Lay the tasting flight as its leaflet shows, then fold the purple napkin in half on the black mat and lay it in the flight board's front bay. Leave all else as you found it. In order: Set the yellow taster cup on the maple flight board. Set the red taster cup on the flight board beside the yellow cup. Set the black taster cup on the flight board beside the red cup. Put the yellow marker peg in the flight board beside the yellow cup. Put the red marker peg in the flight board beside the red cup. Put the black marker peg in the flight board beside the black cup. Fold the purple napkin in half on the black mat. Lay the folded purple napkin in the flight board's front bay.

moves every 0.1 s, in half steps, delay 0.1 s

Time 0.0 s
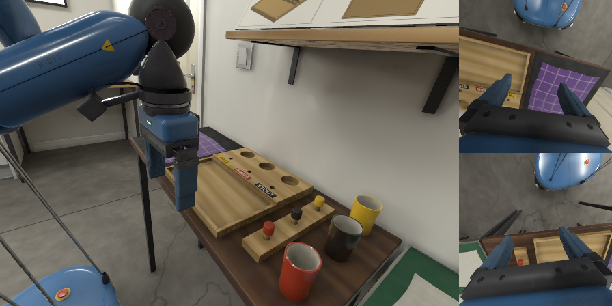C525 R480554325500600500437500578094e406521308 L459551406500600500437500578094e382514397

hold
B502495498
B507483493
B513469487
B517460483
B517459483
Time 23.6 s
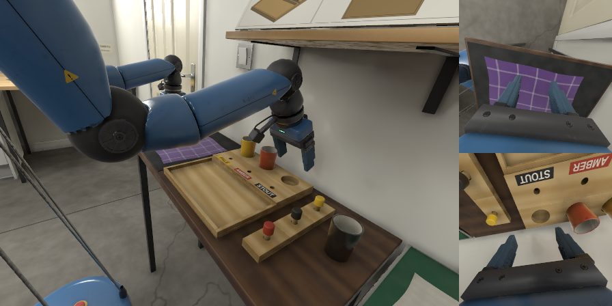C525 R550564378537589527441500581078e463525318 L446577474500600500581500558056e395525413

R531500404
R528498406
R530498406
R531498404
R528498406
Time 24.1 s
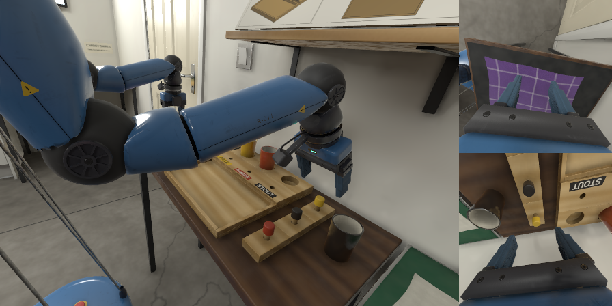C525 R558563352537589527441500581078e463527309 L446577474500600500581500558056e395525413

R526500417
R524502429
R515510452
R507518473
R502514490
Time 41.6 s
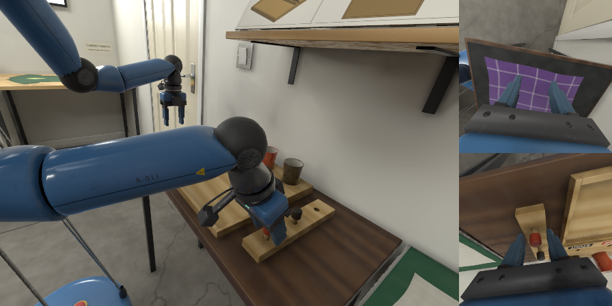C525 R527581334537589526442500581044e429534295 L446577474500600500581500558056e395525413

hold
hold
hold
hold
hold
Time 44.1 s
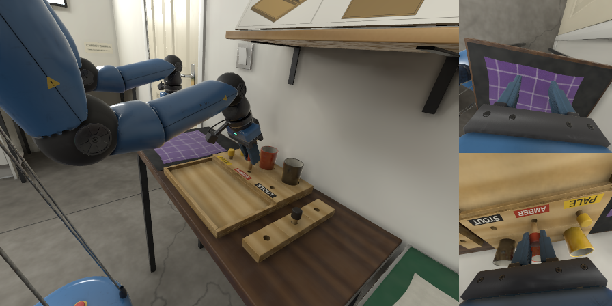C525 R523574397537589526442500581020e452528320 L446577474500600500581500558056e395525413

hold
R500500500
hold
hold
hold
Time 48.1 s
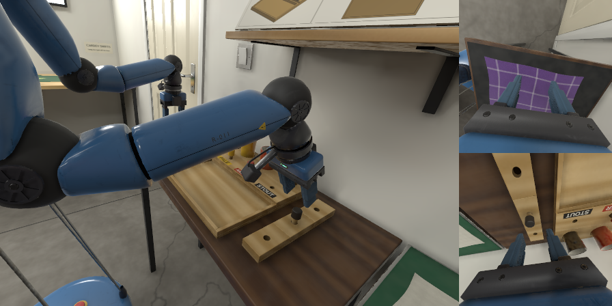C525 R544570347537589527442500581044e449532303 L446577474500600500581500558056e395525413

R501508494
hold
hold
hold
hold
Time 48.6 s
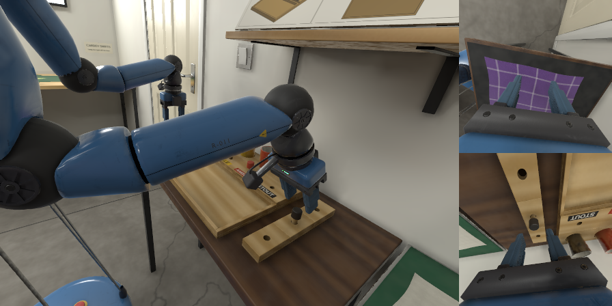C525 R544571346537589526442500581044e449532302 L446577474500600500581500558056e395525413

R502522500
R502542502500500498500
R502546502
R500538500
R500522498
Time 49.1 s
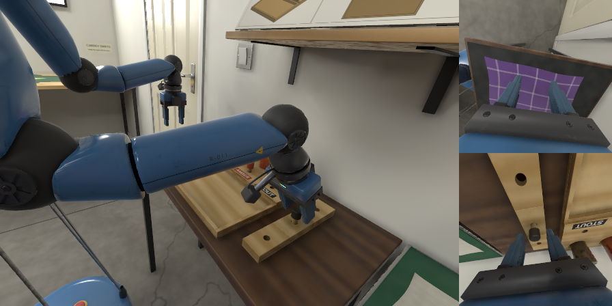C525 R545580347537589526442500581044e448532302 L446577474500600500581500558056e395525413

hold
R500498500
R500498500500500500466
hold
hold
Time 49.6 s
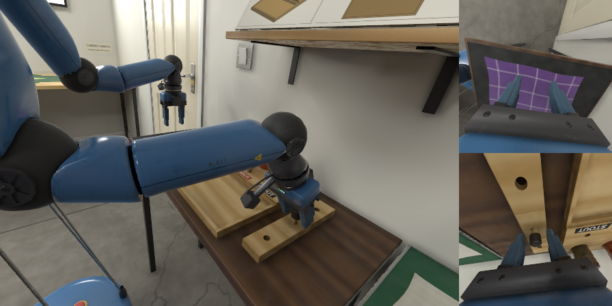C525 R545581346537589526442500581044e448532302 L446577474500600500581500558056e395525413

hold
hold
hold
hold
hold
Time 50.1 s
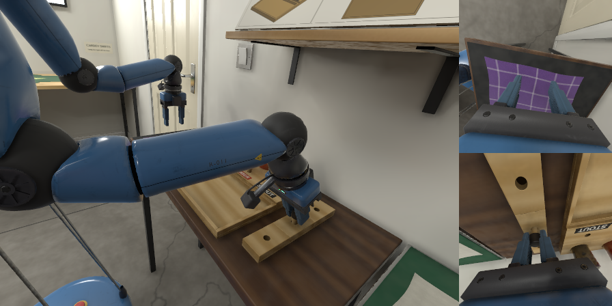C525 R545581346537589526442500581020e448532302 L446577474500600500581500558056e395525413

R498476502
R497452504
R495450513
R492460529
R487478555
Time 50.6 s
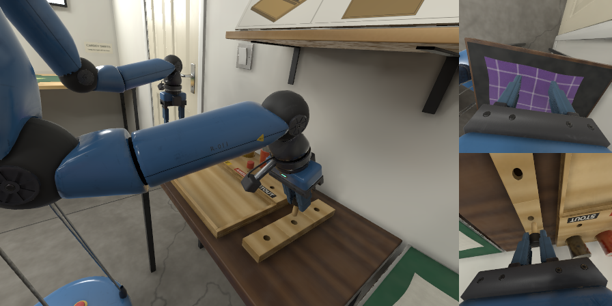C525 R544573349537589526442500581020e449532302 L446577474500600500581500558056e395525413

R483492576
R479498588
R479498590
R481500578
R484502562
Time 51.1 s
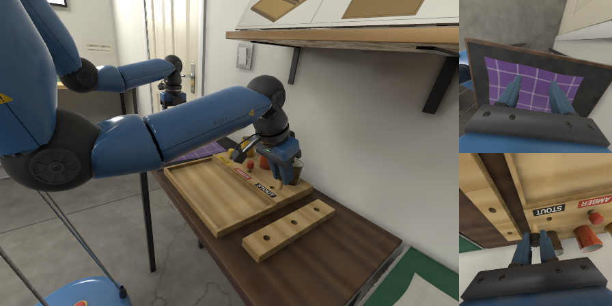C525 R539571370538589526442501581020e452531309 L446577474500600500581500558056e395525413

R491512539
R494522519
R497516506
hold
hold
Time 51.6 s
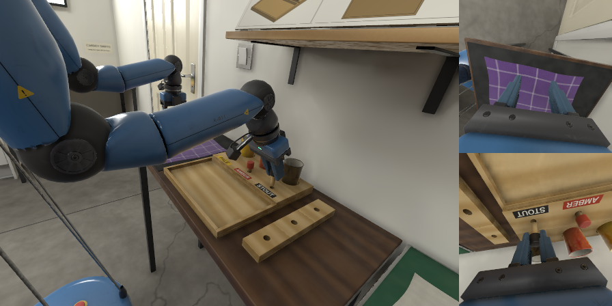C525 R537574378537589526442500581020e453530312 L446577474500600500581500558056e395525413

R500500500
hold
hold
hold
R500502500
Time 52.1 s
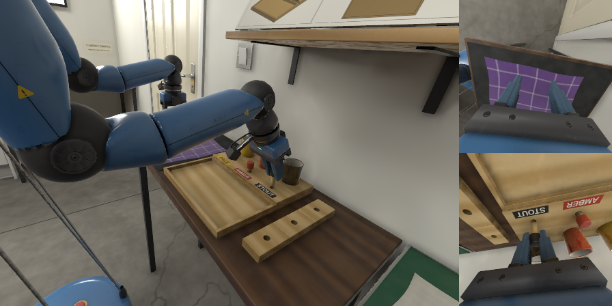C525 R537574378537589526442500581020e453530312 L446577474500600500581500558056e395525413

R502506500
R502514498
R500520498
R500520500
R498518500
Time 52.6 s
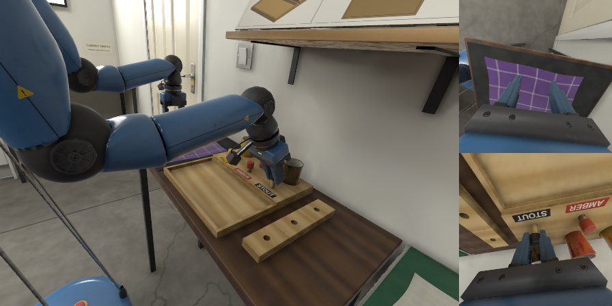C525 R537578378537589526442500581020e453530312 L446577474500600500581500558056e395525413

R500514500
R500510500
hold
hold
R500500500500500500524
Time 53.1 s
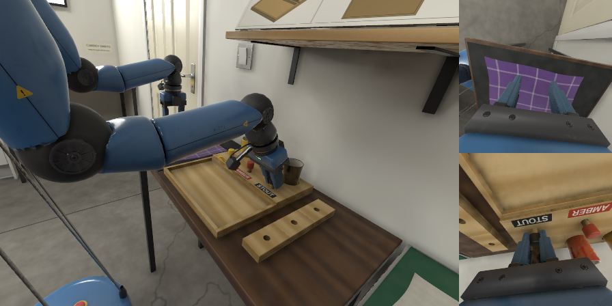C525 R537580378537589526442500581020e453530312 L446577474500600500581500558056e395525413

hold
hold
hold
hold
hold
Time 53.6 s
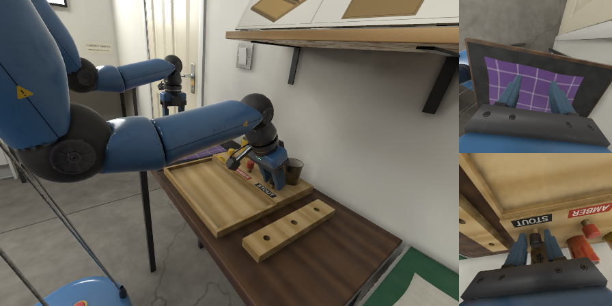C525 R537581378537589526442500581042e453530312 L446577474500600500581500558056e395525413

hold
hold
R498484500
R498458500
R493450505498496502512
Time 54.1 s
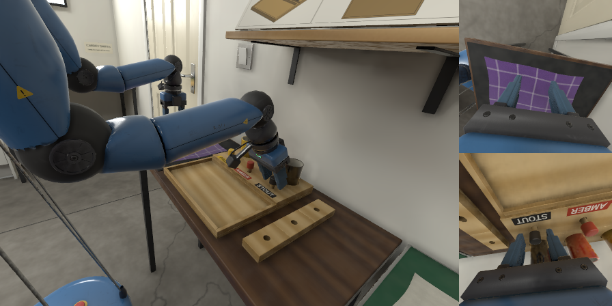C525 R537578378537589526442500581044e453530312 L446577474500600500581500558056e395525413

R485460513496490501500
R475474524494482501500
R463488536491472502500
R455496542489468502500
R451500544487466502500
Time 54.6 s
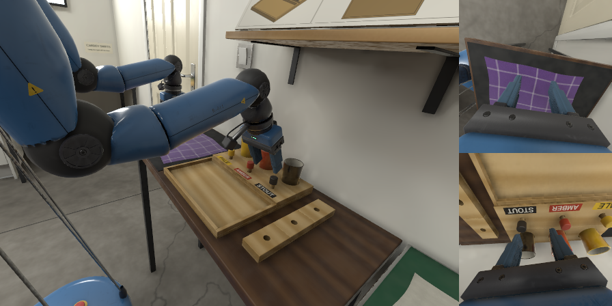C525 R530570384532591527429504570056e453529314 L446577474500600500581500558056e395525413

R449500543487464502500
R449500543489464504500
R451500544489466504500
R451500544487466502500
R451500544487466502500
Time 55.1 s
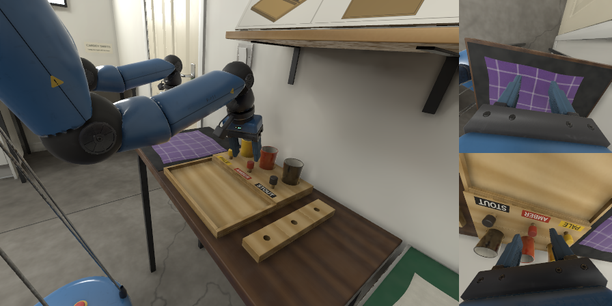C525 R517570396521594525410509542056e453528320 L446577474500600500581500558056e395525413

R451498544489466504500
R449500541489464504500
R451500542489464502500
R451500542489466502500
R451498542487466504500
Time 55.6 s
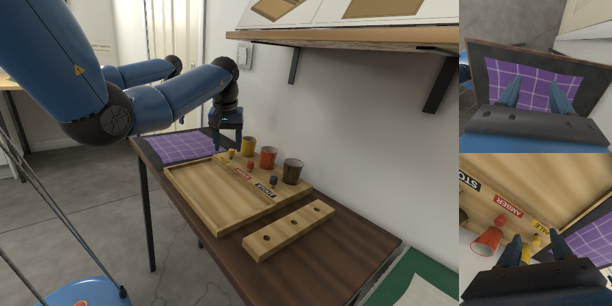C525 R503570408512597520401510509056e454525328 L446577474500600500581500558056e395525413

R451500542487466504500
R451500542489466502500
R451500542489464502500
R451498542489464502500
R451498542487466504500
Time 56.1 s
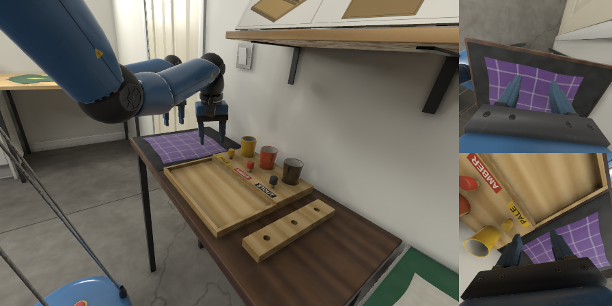C525 R489571419504599511404507474056e453520340 L446577474500600500581500558056e395525413

R454498540487466504500
R458502537489468502500
R463508532491470502500
R473516523493476503500
R483530513
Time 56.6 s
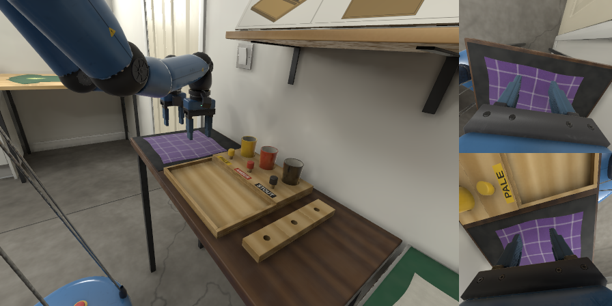C525 R478572429500600501416500446056e452511352 L446577474500600500581500558056e395525413

R491530506500498500500
R495514503
hold
hold
hold
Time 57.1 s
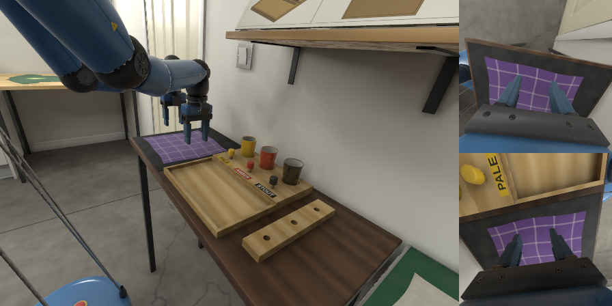C525 R476577431500600500417500444056e452509355 L446577474500600500581500558056e395525413

hold
R500522500 L498522500500502498500
R500544500 L498542500
R500546498500498500500 L498546500
R502538500 L500538500
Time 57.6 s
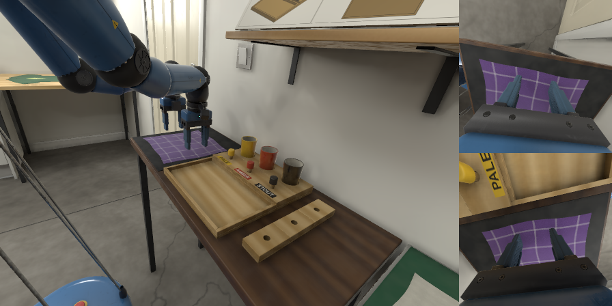C525 R476583431500600500418500443056e452508356 L446583474500600500582500558056e394525413

R502534500 L500534498502502500500
R500528500 L500526498
R498514500 L500514500
R498506498
R498506498500500500500
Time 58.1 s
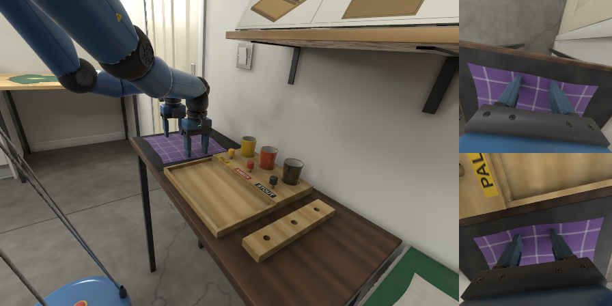C525 R476589431500600500418500443056e453505359 L446589474500600501582500557056e394525413

hold
hold
R500506500500500500490 L502506502500500498490
R502506500500500500490 L504506503500500498490
R504506503500500500490 L505506505500500500490
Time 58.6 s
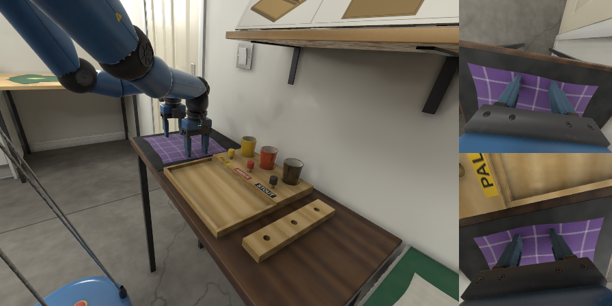C525 R476589431500600500418500443056e453505359 L446589474500600500582500557056e394525413

R506506503 L507506505500500500490
R507506505500500500490 L507506505500500498490
R509506506500500500490 L507506505500500498490
R509506506500500500490 L509506508500500500490
R509506506 L509506506500500500490
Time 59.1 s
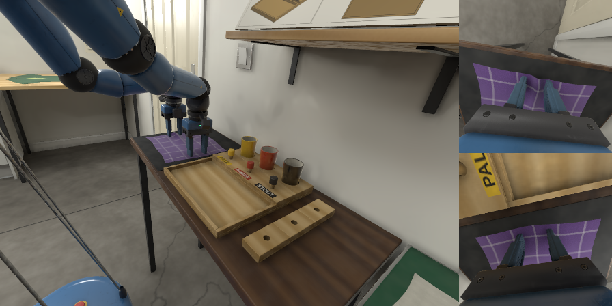C525 R477589432500600500418500443039e454502361 L446589475500600500582500557037e395524414

R506506503500500500490 L509506506500500498490
R507506503500500498490 L507506505500500498490
R504506503500500500490
R504506503500500500490
R502506500500500500491 L504506503500500500490
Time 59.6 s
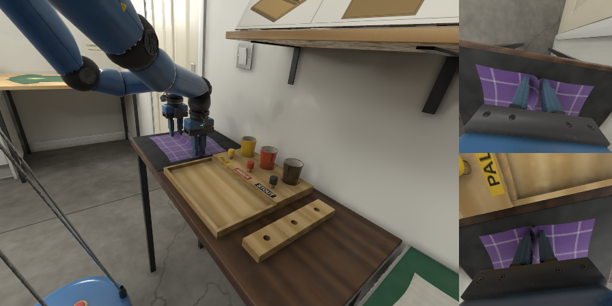C525 R478589432500600500418500443016e455500362 L447589475500600500582500557027e396524415

R502506500500500500492 L504506503500500500490
L502506502500500500491
R502506500500500500495 L502506502500500498492
L500506500500500500495
hold
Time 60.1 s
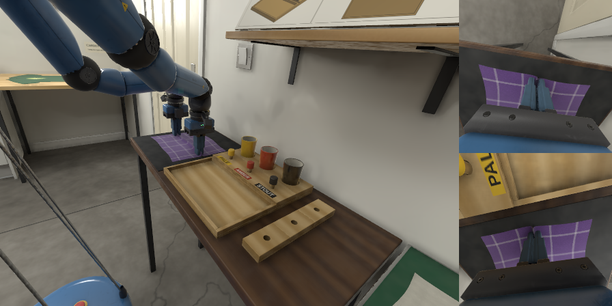C525 R478589432500600500418500443002e455500363 L448589476501600501582499557008e396524415

hold
hold
hold
hold
hold
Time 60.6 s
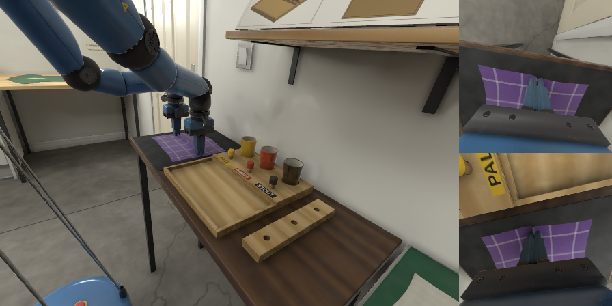C525 R478589432500600500418500443002e455500363 L448589476500600501582499557002e396524415

R504478501502500498500 L500478500500500498500
R506448503503500496500 L504448503501500496500
R509420506503500493500 L511420508503500494500
R513404509506500491500 L513404509505500493500
R518400512506500489500 L518400512508500489500
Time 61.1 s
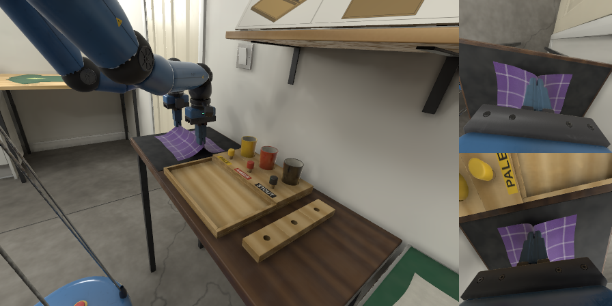C525 R480576434504600503418505443002e453507357 L450576477504600503582495557002e396524414

R522406514506500489500 L522408514509500487500
R520424514506500491500 L520426514506500491500
R513450509505500493500 L512452510503500494500
R498496498 L496498497503500496500
R480540486 L480538486
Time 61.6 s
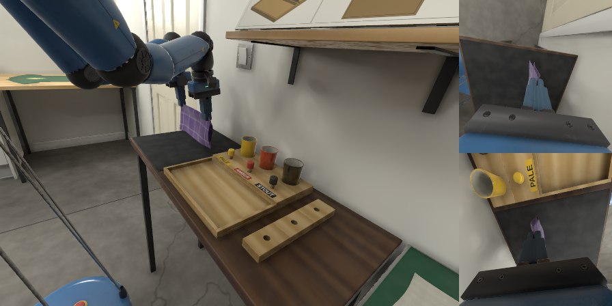C525 R484557437512599509419515444002e452508356 L454557480512599509581485556002e398523417

R466562477500500498500 L466562477500500498500
R457566469503500496500 L457566471
R451564466 L451566466503500496500
R451560466503500496500 L450562466
R453556467 L453556469503500496500
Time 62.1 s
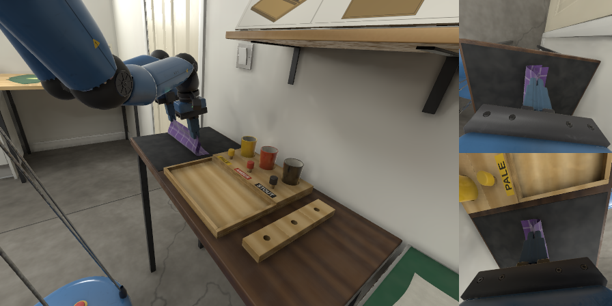C525 R474574429514599510419517444002e446516347 L443574472514599510581483556002e388529406

R459552470502500498500 L459550470503500496500
R464544475502500498500 L464544475
R469536480500500498527 L471536480502500498527
R480522488 L482520488
R493504495 L491506494500500500500
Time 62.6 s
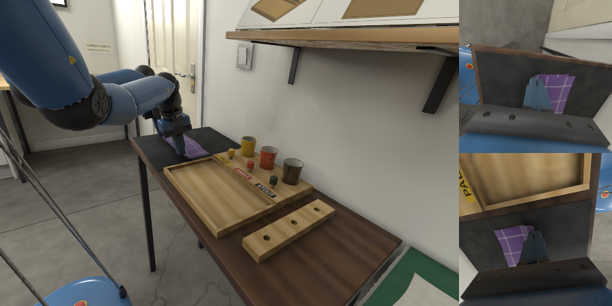C525 R463586422516598511419520444002e440523338 L433586465517598512581480556002e378533394

R496486497497500506500 L494488497495500505500
R495476495492500511500 L495476495491500513500
R494472497489500514500 L496472497491500517500
R494474497489500516500 L494474497489500516500
R494482497489500516500 L495482495489500514500
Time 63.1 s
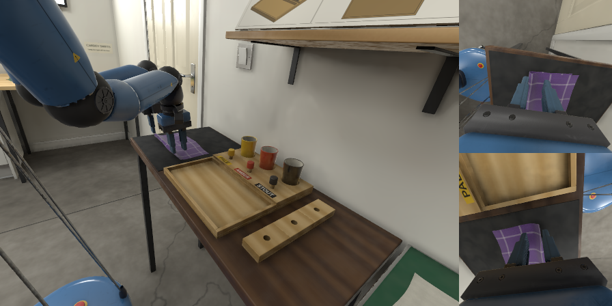C525 R462581421508600505418509443029e441522339 L432581465508600506582490556029e379532397

R496488497491500513500 L494488497491500513500
R498492498497500507500 L496492499
hold
hold
hold
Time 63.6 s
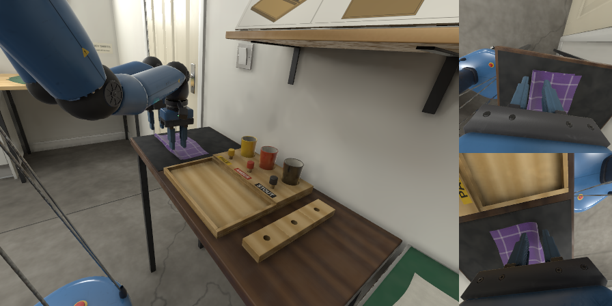C525 R461579421500600500418500443029e443520343 L431579464501600501582499557029e383531400

hold
hold
R499516496495498503500 L499514496495498505500
R497530493493496507500 L495528493492496511500
R499534496495496507500 L495532495495496507500
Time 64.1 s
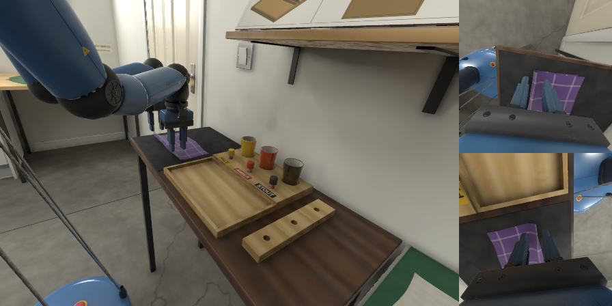C525 R461581420498600498418498442029e444520343 L431581463498600498582503558029e383531401

R501534496 L496532497497498504500
R500530498 L498532498
R500524498 L500526498
R502514500 L500516500
R504508501 L502508500
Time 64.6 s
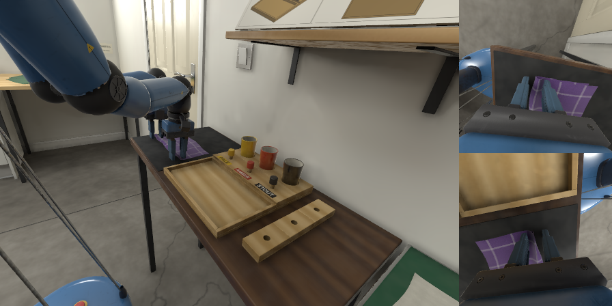C525 R461589420496600497419495441029e445518345 L430589463496600496581506559029e384531402

R507508505 L507508505
R513506509500500500471 L511508508500500502471
R513508509 L513508509
R511508506 L511508508
R506506501498500502500 L505508505498500500500
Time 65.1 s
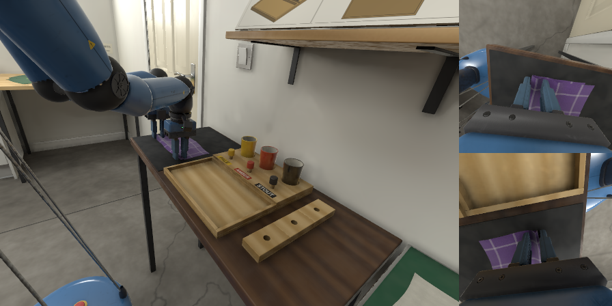C525 R463589421497600498419496441013e445517347 L432589464496600497581505559017e385530403

R500506498
L500506500
hold
hold
hold
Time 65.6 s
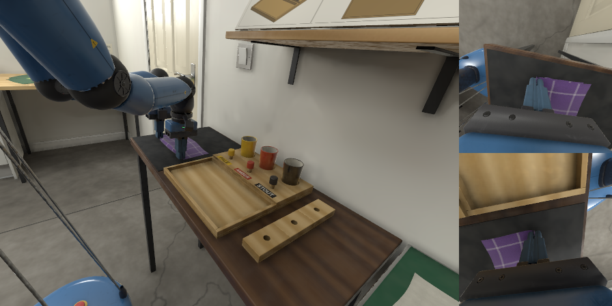C525 R463589421496600497419495441002e446516347 L432589465496600497581505559002e386530404

hold
R508478502503500494500 L506480503503500494500
R515448507508500489500 L513450507508500489500
R520420510511500484500 L522418512513500484500
R525404509514500480500 L528402514514500480500
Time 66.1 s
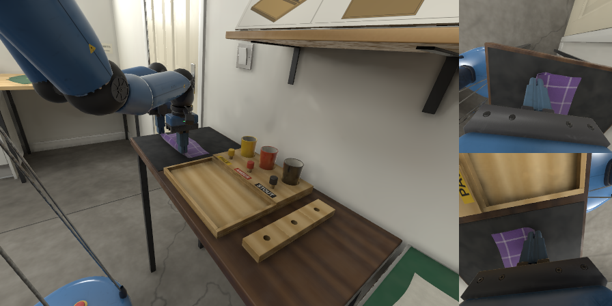C525 R466581423502600501419502441002e445518345 L435582466501600501581498559002e385530403

R532398512514502478500 L532398514514500478500
R538402513514502478500 L538402515514500478500
R546412505514500478500 L546414505514500480500
R551428487512500482500 L551430487514500482500
R557454458506500489500 L557454458508502489500
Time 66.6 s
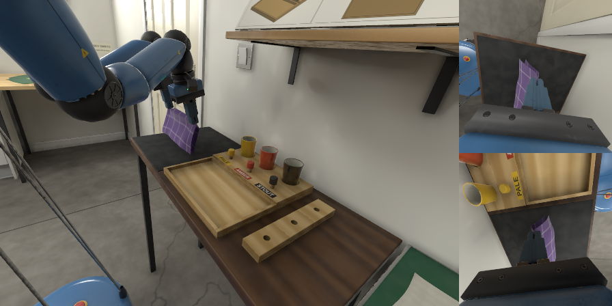C525 R476555425521597515422526443002e444520342 L445556468520597515578475557002e386530403

R560478432503500494500 L559476434503502494500
R562494418 L562492420
R563500414500500498500 L561498414500500498500
R561502414501500496500 L561502414500500498500
R559502414 L561504416500500498500
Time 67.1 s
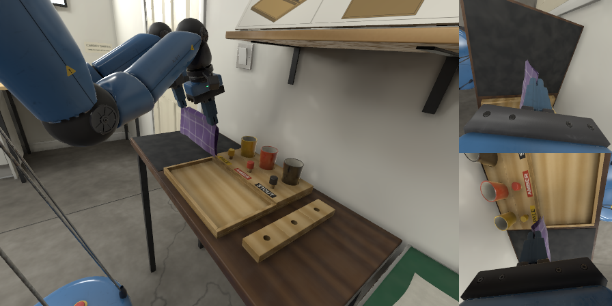C525 R493551405525595518423531444002e447526330 L462551449525595518577470556002e389530398

R561502414 L559504414500500498500
R561502414500502498500 L559504414500500498500
R561504414 L561504414500500498500
R561504414501500496500 L563502414500500498500
R559502416 L561502416502500498500
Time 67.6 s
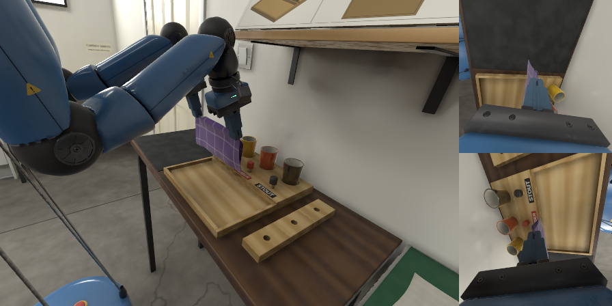C525 R510552382526595519423533445002e448530316 L479552425526595519577468556002e394530392

R556502421 L555504423
R544508439 L544508439500500498500
R528516459500500498500 L529518457
R507536473 L507538475
R487556481 L487556483
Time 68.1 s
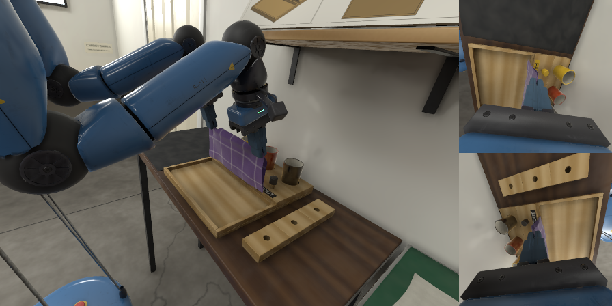C525 R522555365527594520424534445002e448531308 L491555408527594520576467555002e401528387

R470562478498502500500 L468564478498500500500
R455562469497502504500 L455564469498500502500
R448562464497500506500 L450560464497500506500
R450560462497500506500 L448560464497500507500
R453556467495500505500 L451556466495500507500
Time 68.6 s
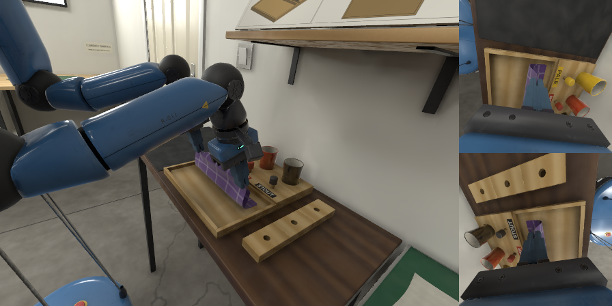C525 R511572357525595518423530444002e437533299 L481572400524595518577470556002e390531385

R457552469495500505500 L457552469495500505500
R462546474495500505500 L464544475495500505500
R470536478497500506520 L470536478497502506520
R482520486 L480522486
R493506495 L491508494
